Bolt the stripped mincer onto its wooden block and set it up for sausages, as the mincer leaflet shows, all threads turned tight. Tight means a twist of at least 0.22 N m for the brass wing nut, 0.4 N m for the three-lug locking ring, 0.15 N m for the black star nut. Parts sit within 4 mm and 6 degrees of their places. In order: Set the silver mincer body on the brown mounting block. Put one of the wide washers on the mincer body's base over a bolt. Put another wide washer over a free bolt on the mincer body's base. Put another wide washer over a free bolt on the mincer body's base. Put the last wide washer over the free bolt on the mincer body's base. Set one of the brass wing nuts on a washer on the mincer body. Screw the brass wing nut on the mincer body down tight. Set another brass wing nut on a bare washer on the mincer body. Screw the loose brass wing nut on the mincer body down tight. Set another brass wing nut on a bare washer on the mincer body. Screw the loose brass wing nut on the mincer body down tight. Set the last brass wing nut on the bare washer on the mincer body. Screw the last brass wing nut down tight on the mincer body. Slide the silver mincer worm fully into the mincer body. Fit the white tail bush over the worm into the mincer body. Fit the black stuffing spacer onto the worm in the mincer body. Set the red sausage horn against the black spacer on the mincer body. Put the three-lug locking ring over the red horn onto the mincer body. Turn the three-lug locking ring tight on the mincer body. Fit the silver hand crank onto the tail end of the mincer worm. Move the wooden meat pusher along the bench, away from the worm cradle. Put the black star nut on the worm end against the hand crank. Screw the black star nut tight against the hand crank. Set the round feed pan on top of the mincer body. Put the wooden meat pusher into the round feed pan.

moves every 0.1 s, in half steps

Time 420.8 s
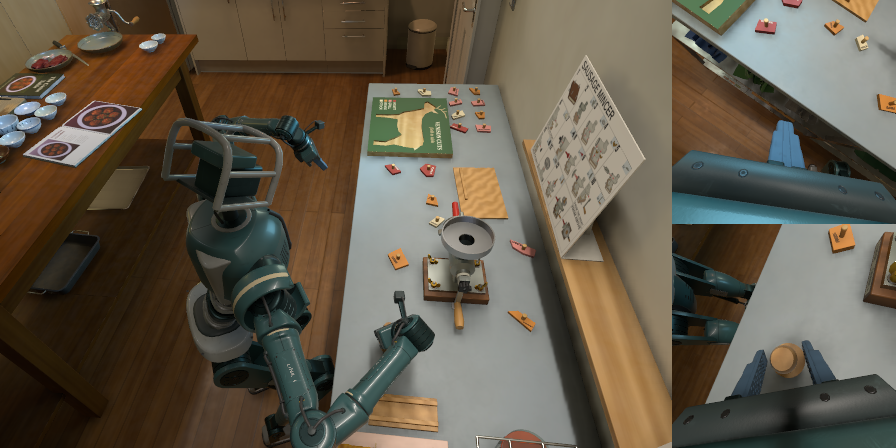C546 R520760397478582553592499539045e477718316 L478738542548587513526500404000e389713570

R500498500500500500466
hold
R500500500
hold
hold
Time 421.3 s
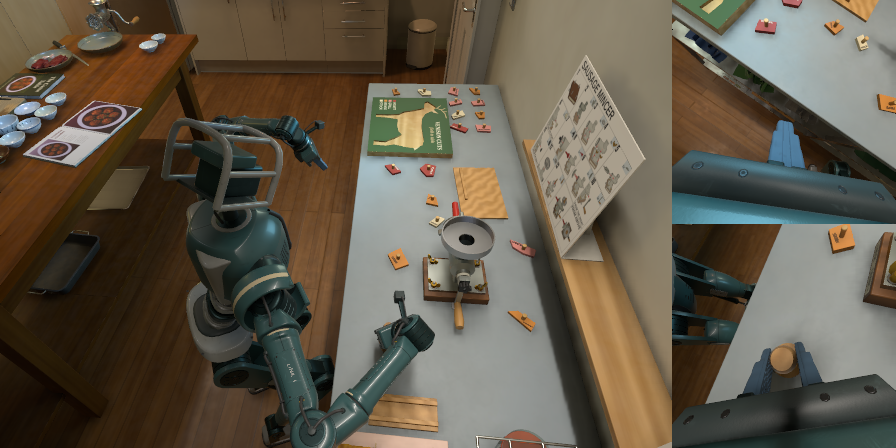C546 R520759397478582553592499539031e477718316 L478738542548587513526500404000e389713570

R502478500
R506454503498500500500
R515428510498504502500
R528410518497508504500
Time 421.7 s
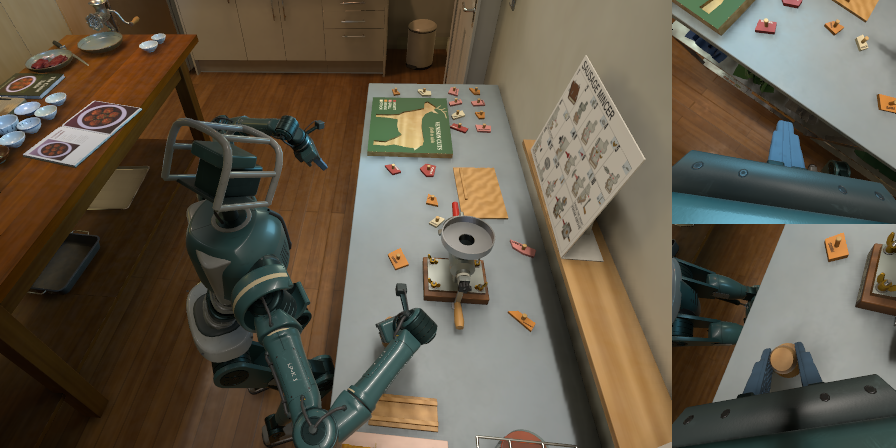C546 R521751397478582552593500538031e479717317 L478738542548587513526500404000e389713570

R541404526495510505500
R550404534493514505500
R553408536493516505500
R553408536495516505500e562446548
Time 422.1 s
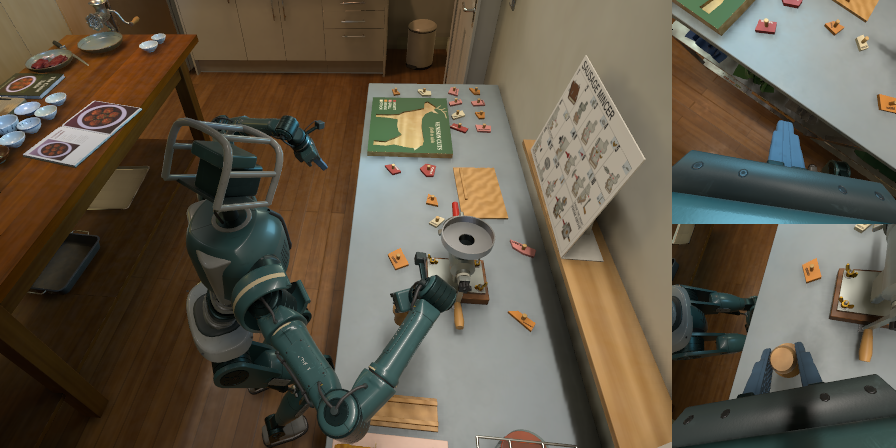C546 R531730404480584551596505529031e493710325 L478738542548587513526500404000e389713570

R555406537495514507500e559442553
R556406535493514505500
R553410536493516505500
R555408537495516505500
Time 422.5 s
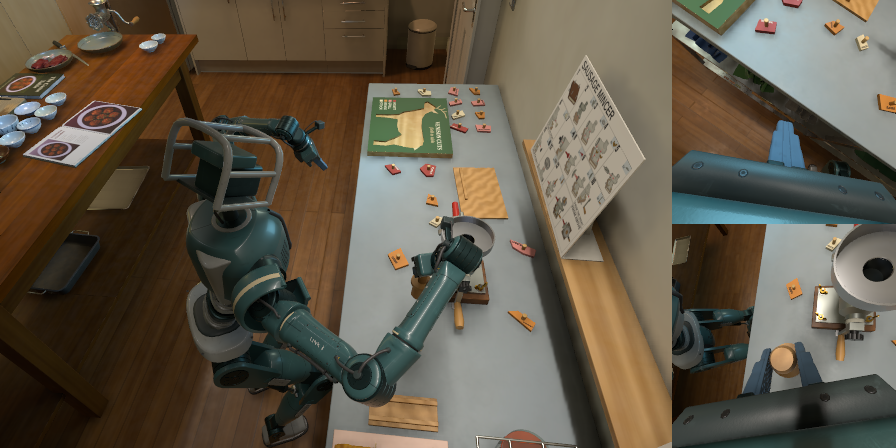C546 R543710411481585549598511518031e505697337 L478738542548587513526500404000e389713570

R557412539495518503500
R564418546496522501500
R575440556499532494500e524448572
R586464563502538488500e517458563
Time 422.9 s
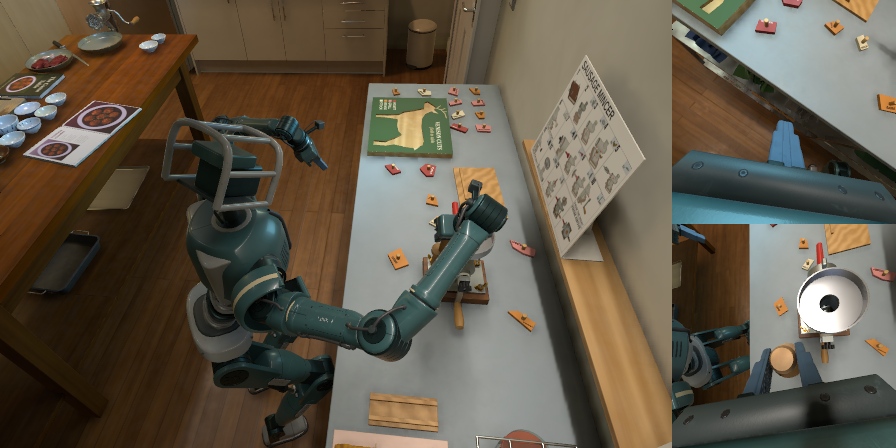C546 R556694421488586550599513501031e512686354 L478738542548587513526500404000e389713570

R586486561505540482500
R577502556507538481500
R559510541506530485500
R540510528504520488500
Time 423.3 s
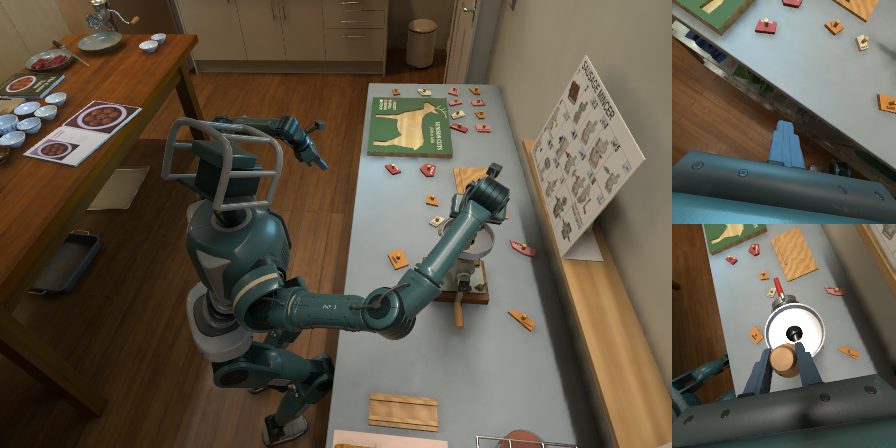C546 R571692433511584553597503476031e515682361 L478738542548587513526500404000e389713570

R522506515503512492500
hold
hold
hold
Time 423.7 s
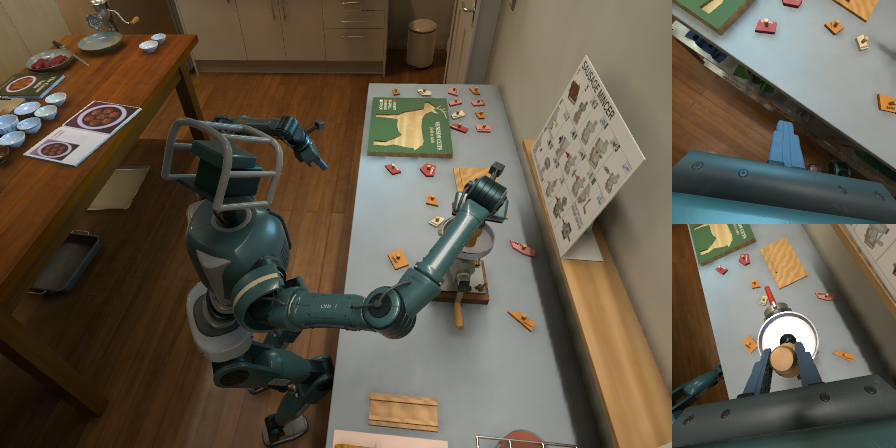C546 R574693435516583553596500471031e515683362 L478738542548587513526500404000e389713570

hold
R507510519
R512520540
R515530549498500502500
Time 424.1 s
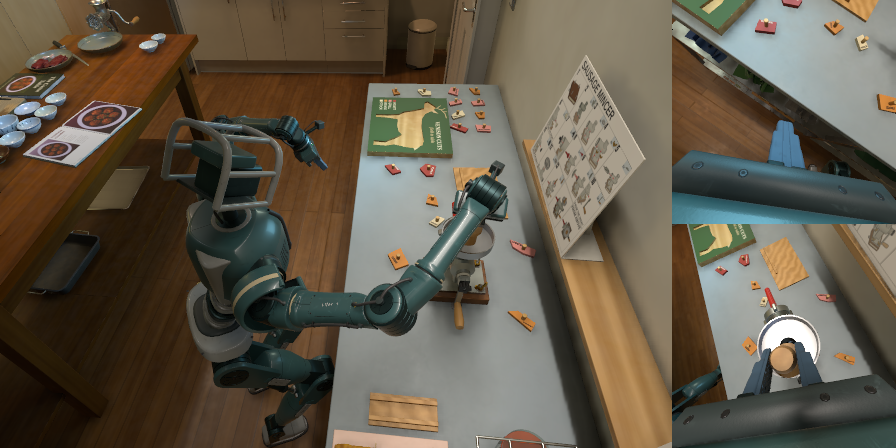C546 R575695439516583553596500471031e516683364 L478738542548587513526500404000e389713570

R516532545
R510530526
R502526510
R498522500
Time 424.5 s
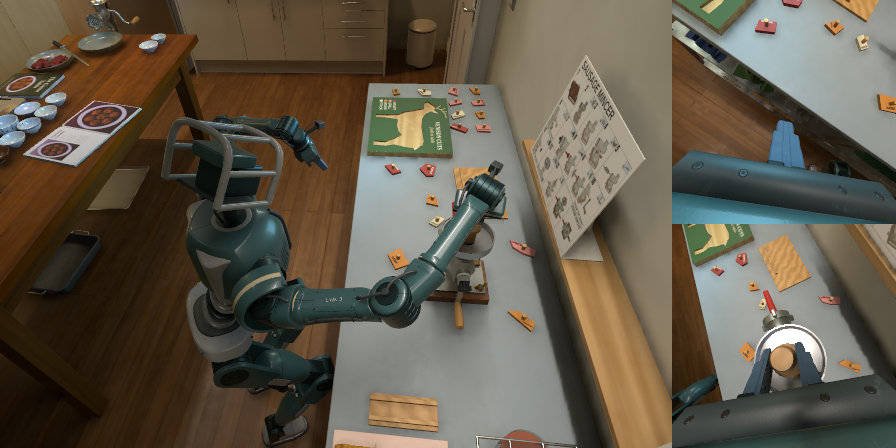C546 R578701445516584553596500471031e519685368 L478738542548587513526500404000e389713570

R498518498
R500512500
hold
hold
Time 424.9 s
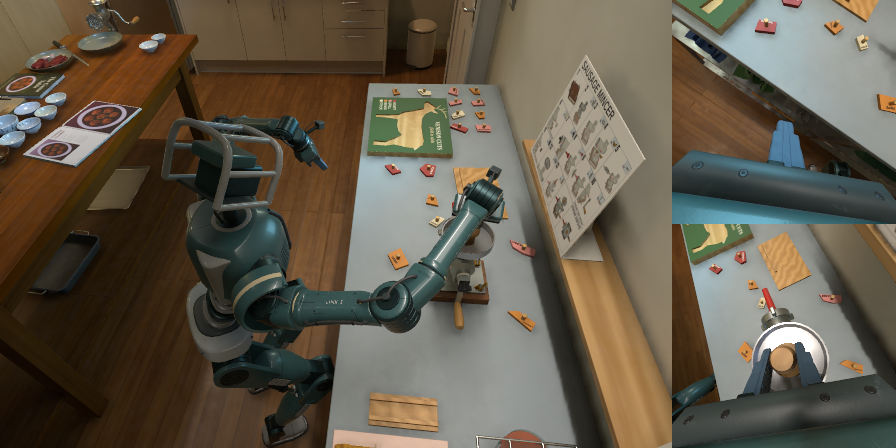C546 R578704445516583553596501471031e519686367 L478738542548587513526500404000e389713570

hold
R500514500
R500530500
R500540500
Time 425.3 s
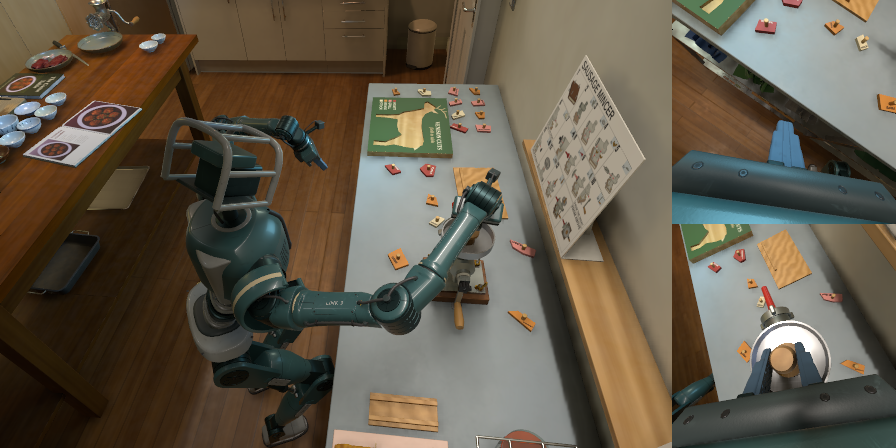C546 R577707445516583553596501471031e519688366 L478738542548587513526500404000e389713570

R500536498
R500530500e498506490
R498520500
hold
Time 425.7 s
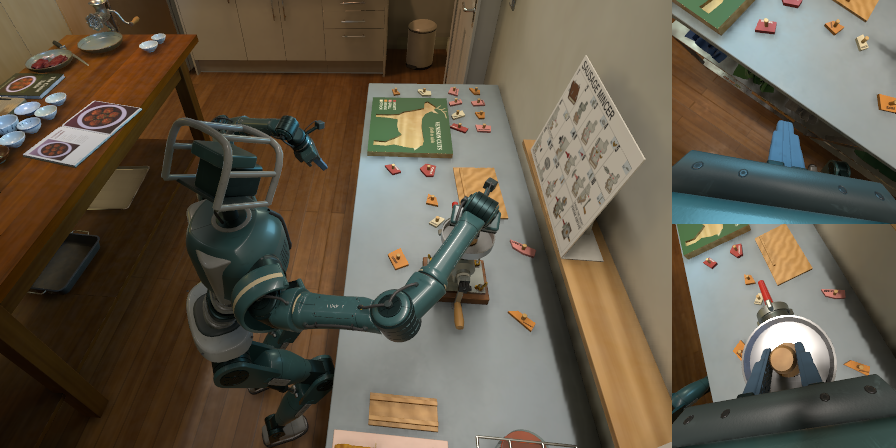C546 R578713445516583553596500471031e519689364 L478738542548587513526500404000e389713570

hold
R500504500
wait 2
R500504500500500500519
hold
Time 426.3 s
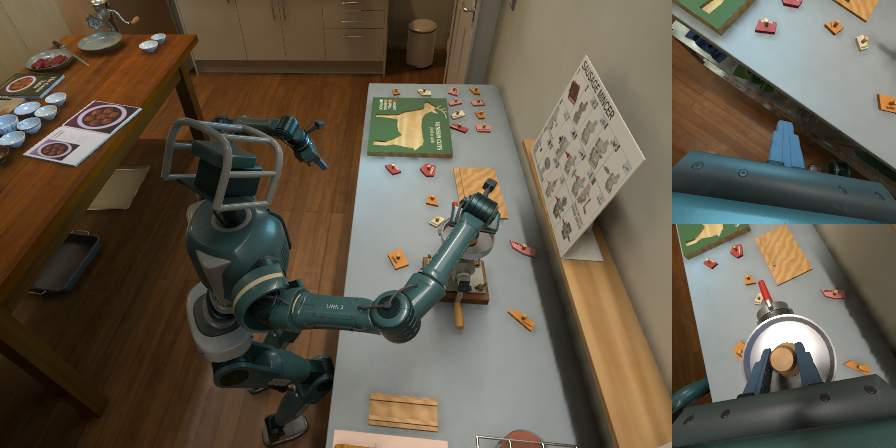C546 R577714445516583553596500471031e519690363 L478738542548587513526500404000e389713570

hold
hold
R500498500
hold
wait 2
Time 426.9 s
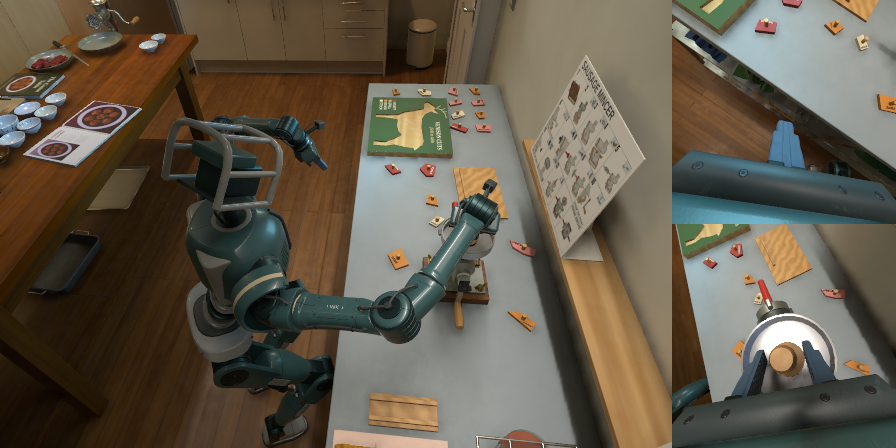C546 R577714445516583553596500471050e519690363 L478738542548587513526500404000e389713570

R499476496
R496450487
R483424475496504497500
R471420465495508495500
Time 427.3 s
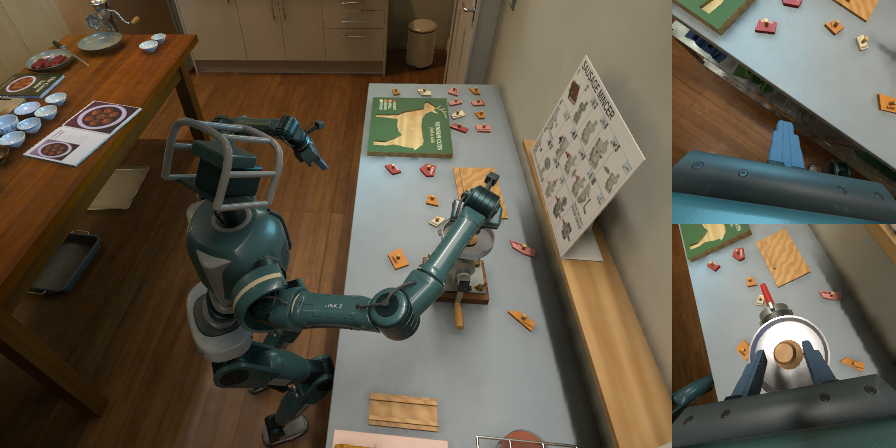C546 R576705442517584552595499470050e517686363 L478738542548587513526500404000e389713570

R451456460492518489500
R433504458489528482500
R425542461487536478500
R422562464488542474500
